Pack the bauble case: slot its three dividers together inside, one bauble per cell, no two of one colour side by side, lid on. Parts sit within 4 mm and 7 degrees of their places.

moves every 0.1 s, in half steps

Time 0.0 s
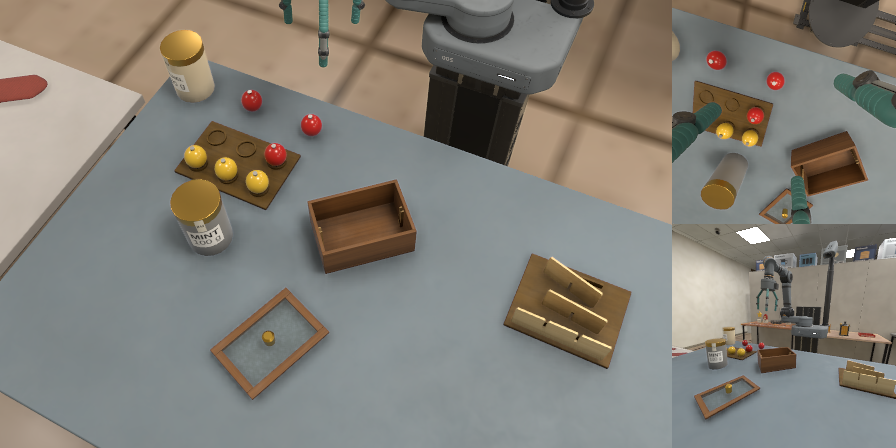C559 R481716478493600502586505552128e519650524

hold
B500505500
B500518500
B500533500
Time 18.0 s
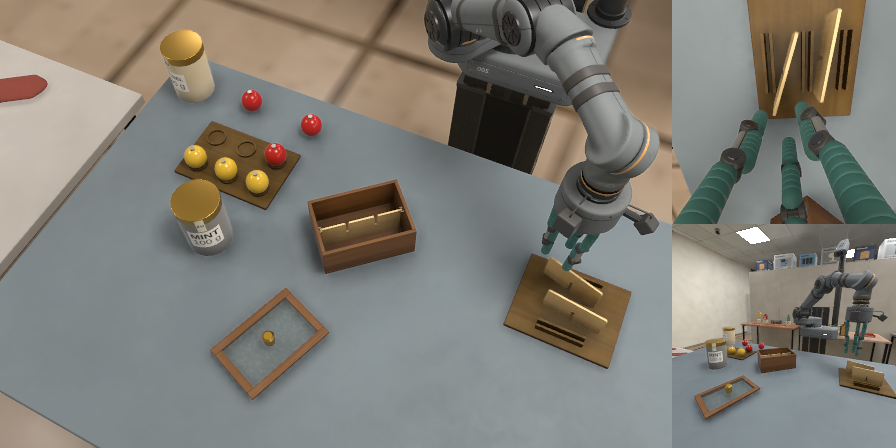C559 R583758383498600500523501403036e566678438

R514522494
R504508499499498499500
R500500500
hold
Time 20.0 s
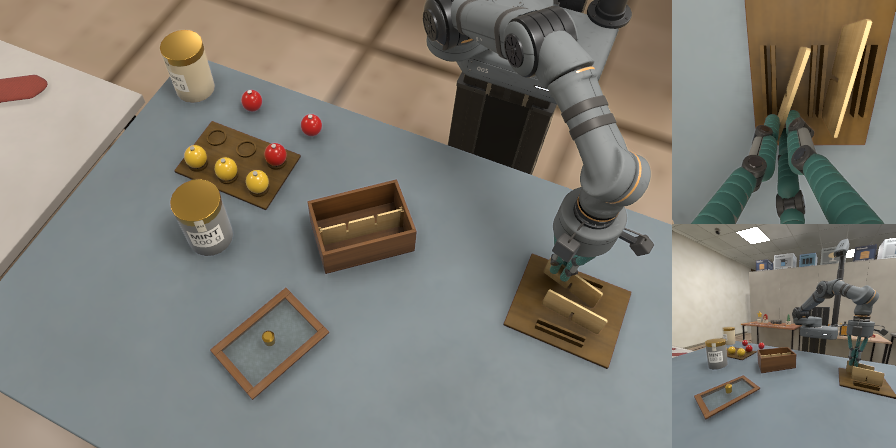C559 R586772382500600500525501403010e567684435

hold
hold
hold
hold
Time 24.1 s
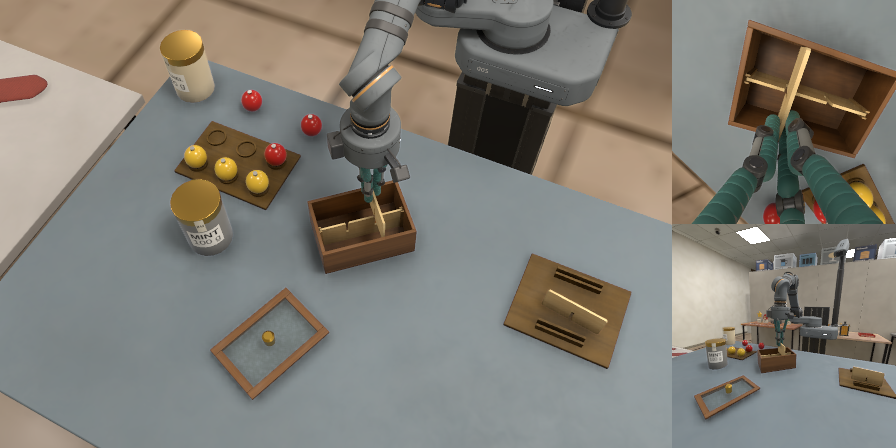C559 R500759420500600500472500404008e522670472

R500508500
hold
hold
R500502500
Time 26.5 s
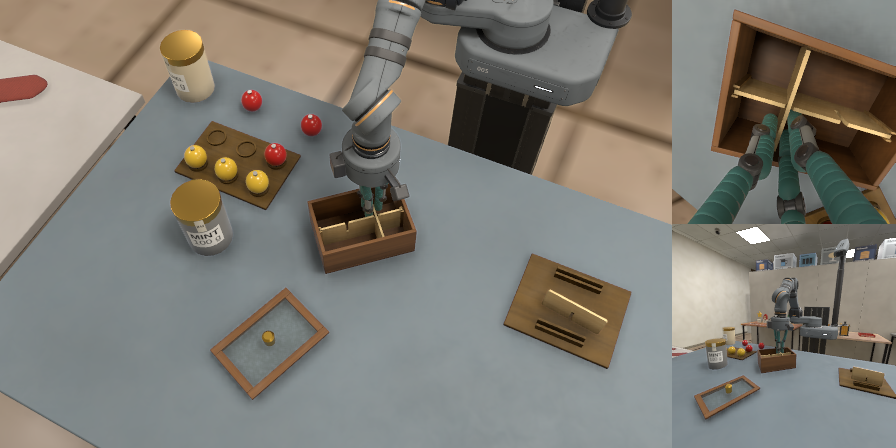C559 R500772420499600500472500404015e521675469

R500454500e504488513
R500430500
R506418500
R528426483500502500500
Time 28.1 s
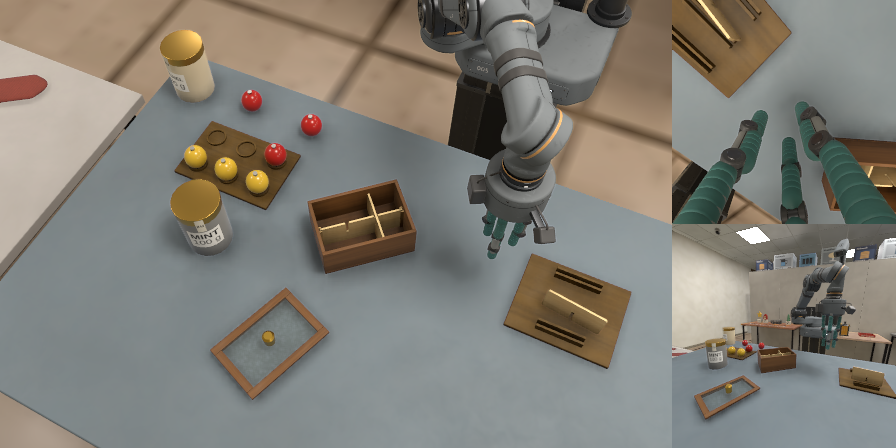C559 R556751385499600501451500413037e549675444

R587514445499510499500
R586518447497510500500
R583520450497510500500
R576524454499508499500
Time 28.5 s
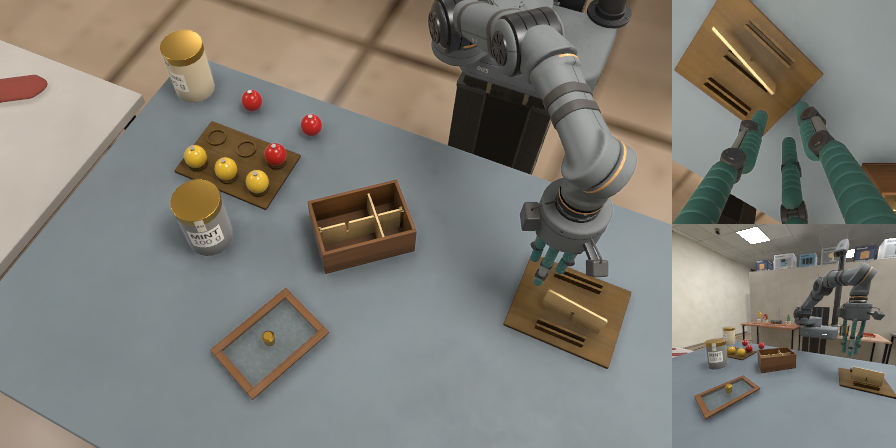C559 R575755373500600500445500417037e561681431

R562528460499506499500
R541530473497504500500
R524526484
R510516496499502499500
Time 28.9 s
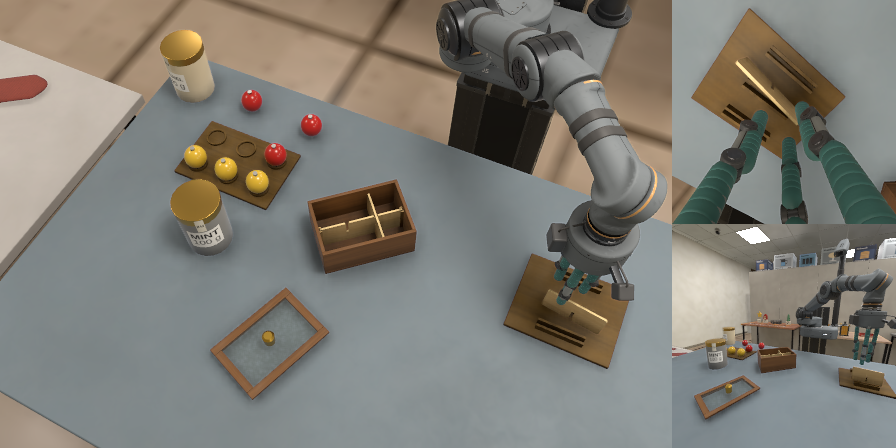C559 R583761368499600500442500418037e568687425

R501504499
hold
hold
R500518500500500500492
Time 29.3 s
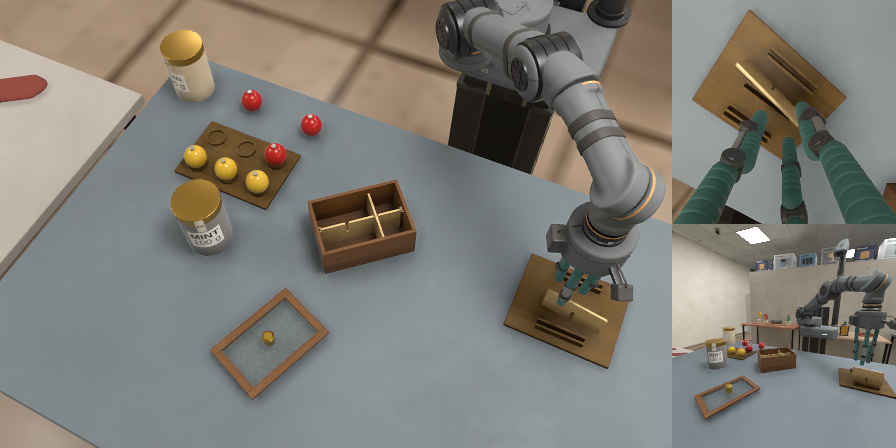C559 R583761367500600500442500419037e568687425

R500538500
R500544500
R500538500
R499528501e496524501
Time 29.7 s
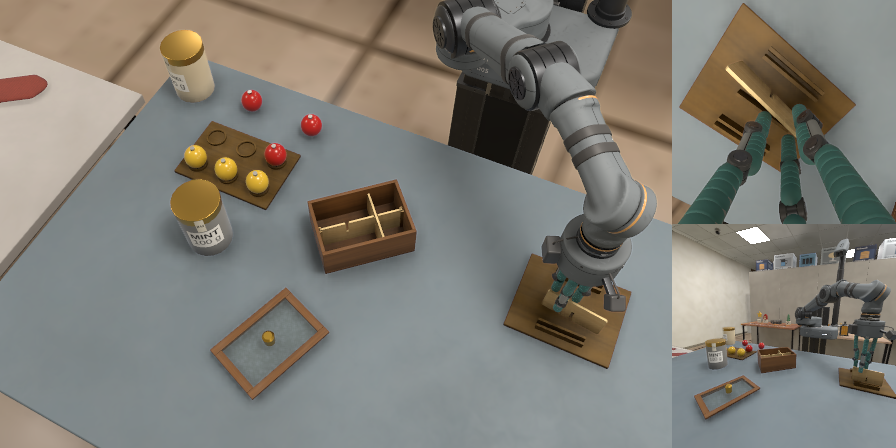C559 R583771368500600500442500419029e568691424

R500516500e499516499
R500508500
hold
hold
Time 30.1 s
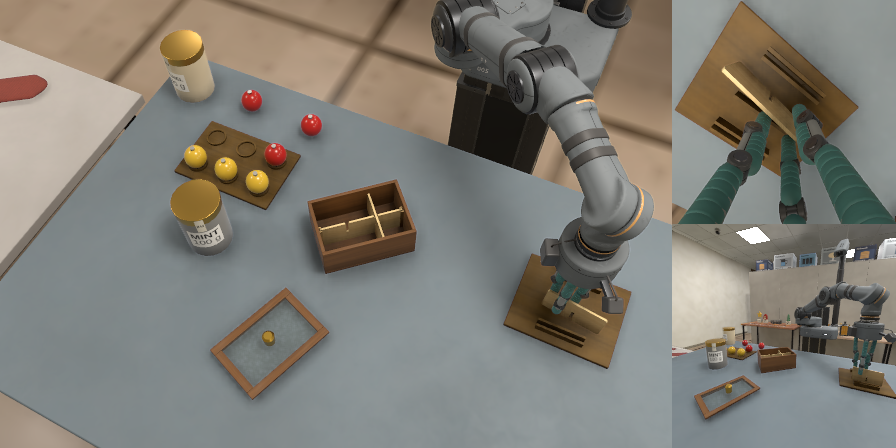C559 R583772367500600500442500419029e568693424

R500500500500498500471
hold
hold
hold
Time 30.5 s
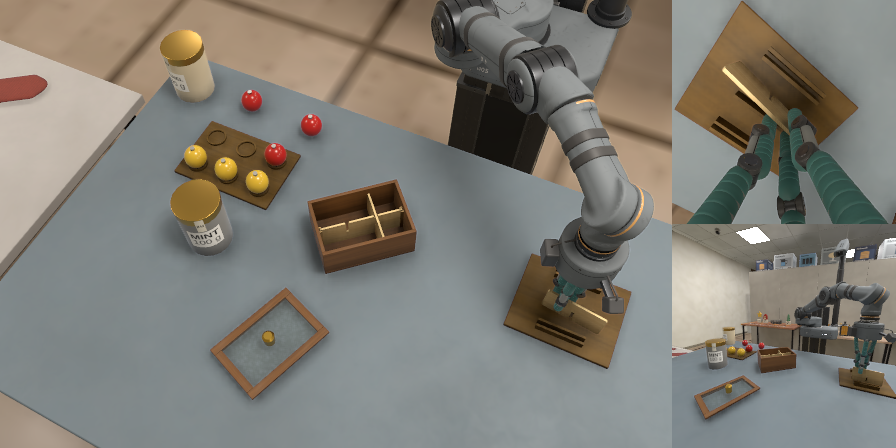C559 R583772367500600500443500418011e568693424

hold
hold
hold
hold
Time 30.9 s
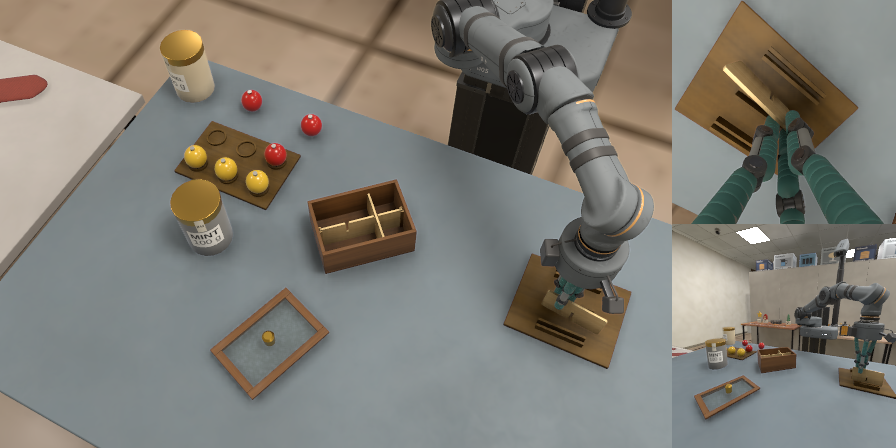C559 R583772367500600500443500418009e568693424

hold
hold
R499478501
R494456503500502500500
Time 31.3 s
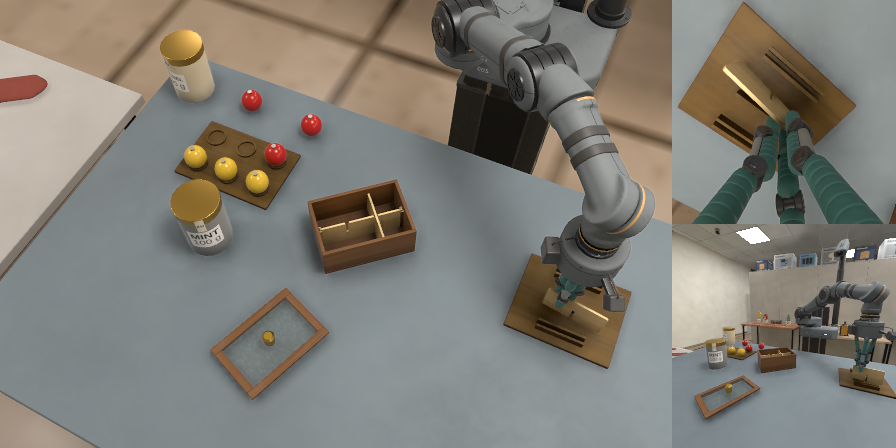C559 R583769368500600500442500418009e568692424

R472448514500506500500
R444452529501510501500
R424458537500516500500
R416466543501518499500
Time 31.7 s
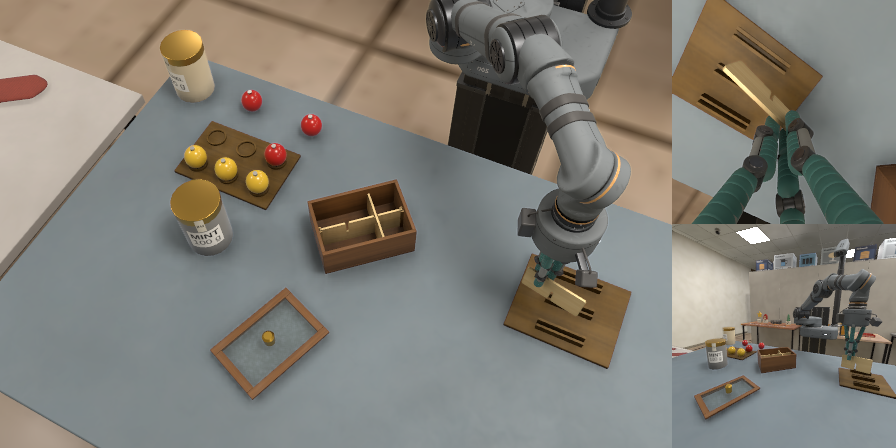C559 R570759374500600499435499424009e561684431

R414472545501520499500
R416478543503520500500
R413480543501518501500
R410480543501518501500e450484549
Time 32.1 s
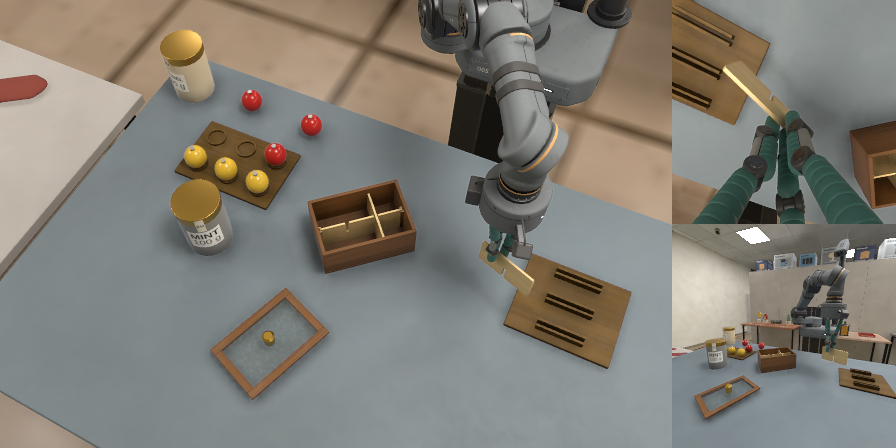C559 R551754384500600499425499434009e549678442

R411482545501520501500
R411484545500520500500
R411486545501518499500
R411486545503518500500
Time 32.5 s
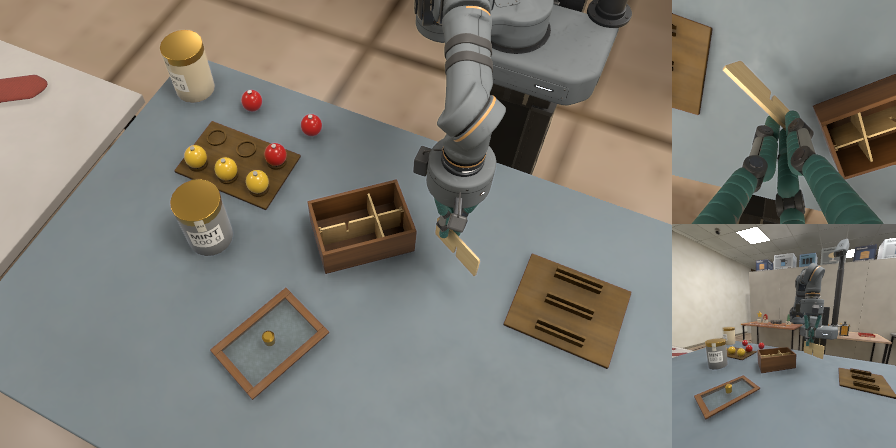C559 R531750394500600499416500446009e538674452

R410488543501520501500
R410490543500520500500
R410492546500520500500
R408494545501520501500
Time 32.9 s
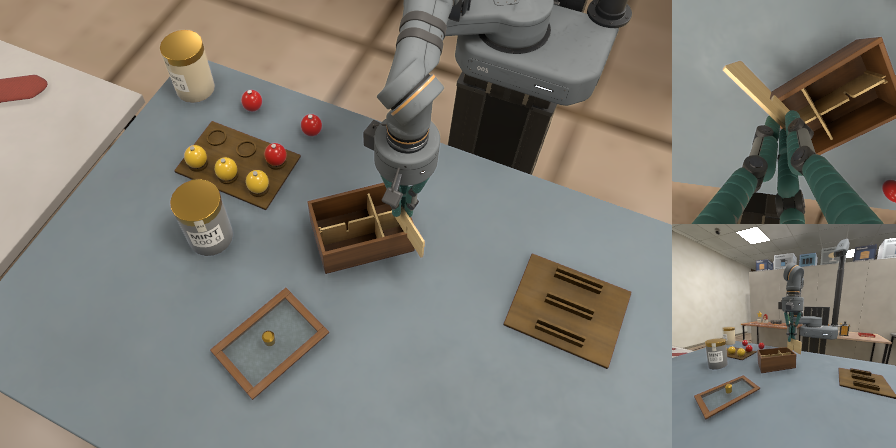C559 R511748404500600499408500460009e528671460

R410498543501518501500e459504527
R414502542501518501500e461508526
R423506539500518500500e462508522
R434512533500514500500
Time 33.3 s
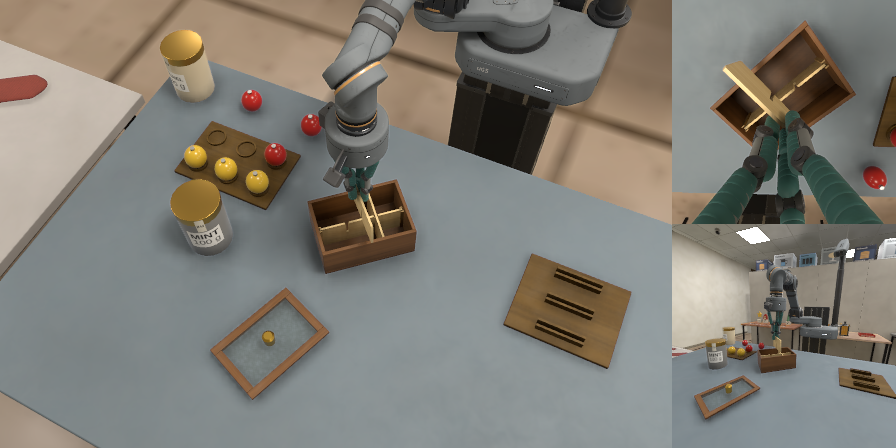C559 R493749414500600500404500473009e519672466

R452520523500510503500
R472522514
R489514506
R497504500500500500500
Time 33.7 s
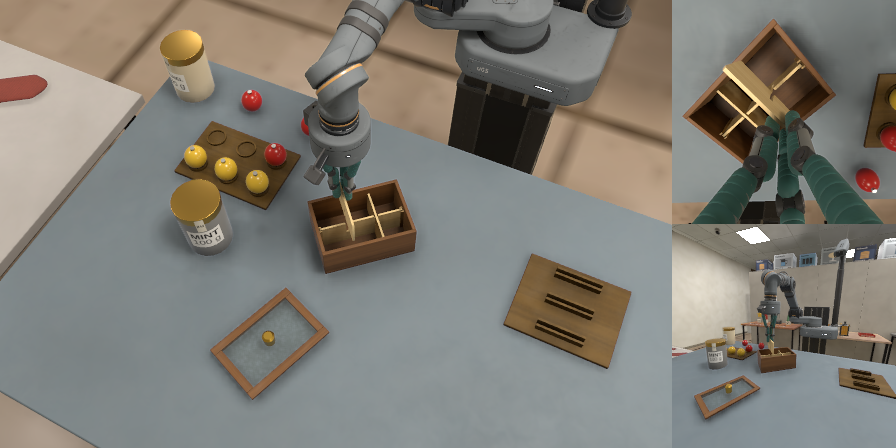C559 R487753417499600500403499476009e516674468

hold
hold
hold
R501504501
R501508501
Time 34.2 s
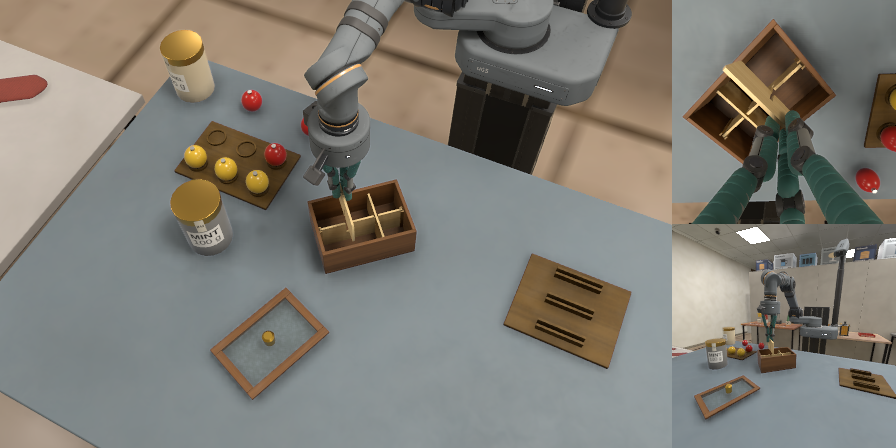C559 R487753417499600500403499476008e516674468

R500510500
R500510500
R500512500
R500512500
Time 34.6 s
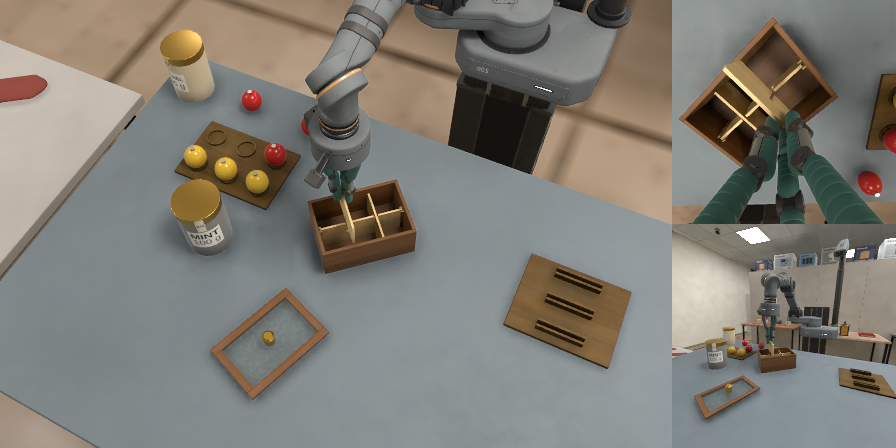C559 R487755417499600500403499476008e516675468

R500510500
R500510500
R500512500
R500512500
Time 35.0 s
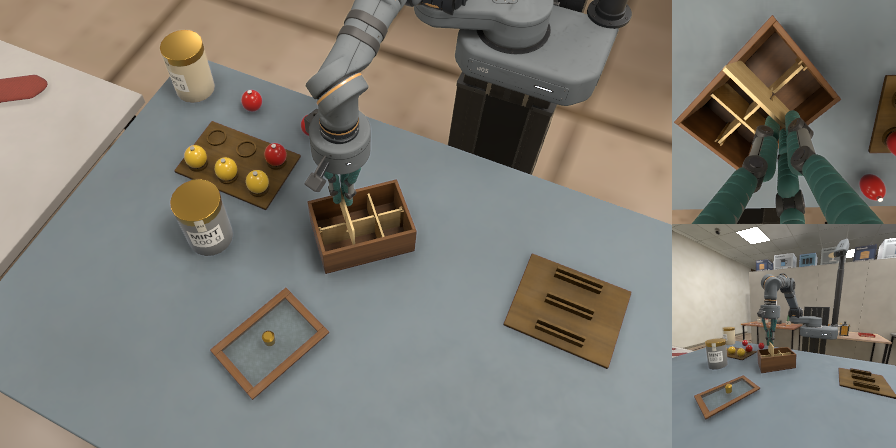C559 R488758417499600500403500476008e516676468

R500510500
R500510500
R500508500
R500506500
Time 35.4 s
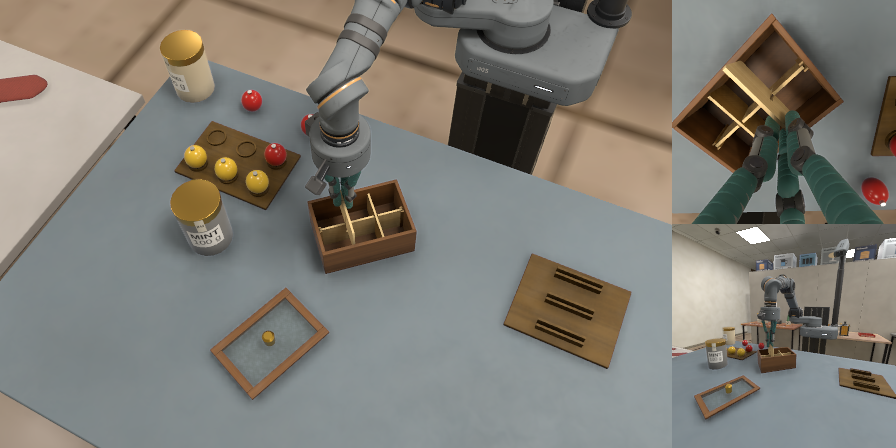C559 R487760417499600500403499476008e515677468

R500502500
hold
hold
R500510500
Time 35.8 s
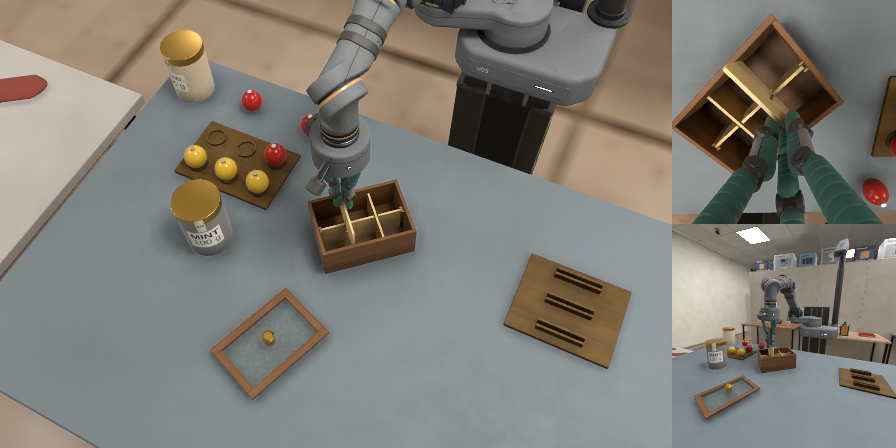C559 R487760417499600500403499476008e515677468

R500520500
R500526500
R500524500
R500524500
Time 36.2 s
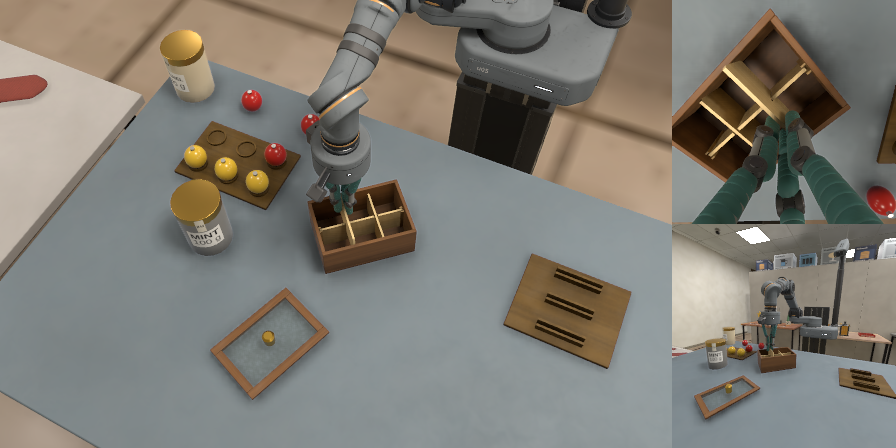C559 R488766417499600500403500476008e515679467

R500524500
R500526500
R500526500
R500524500
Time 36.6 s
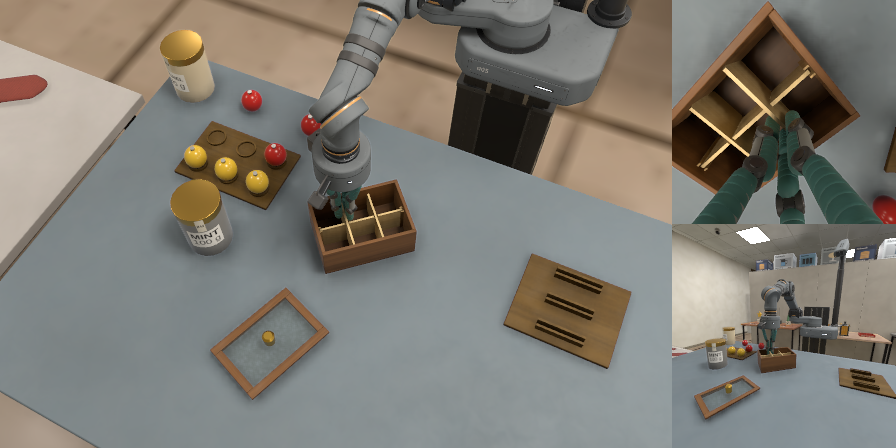C559 R488771417500600500403500476008e515681466

R499522499
R499514499
hold
hold
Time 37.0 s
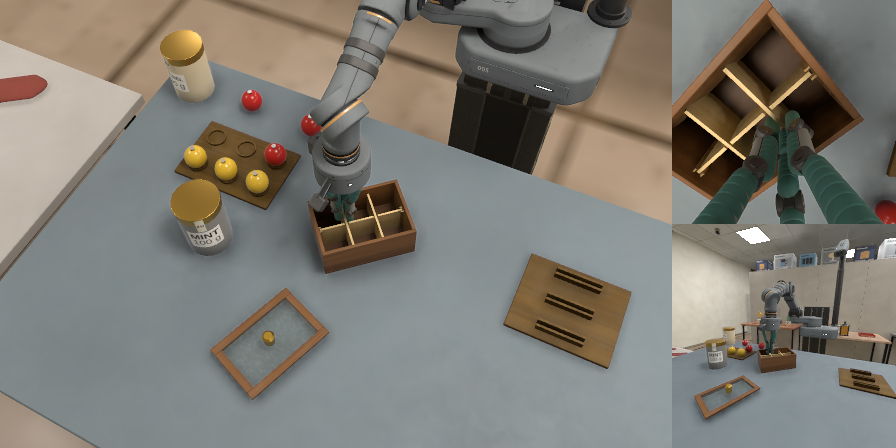C559 R487773417499600500403499476008e514682466

R500504500
R501500499500500500510
R501500499500500500507
hold
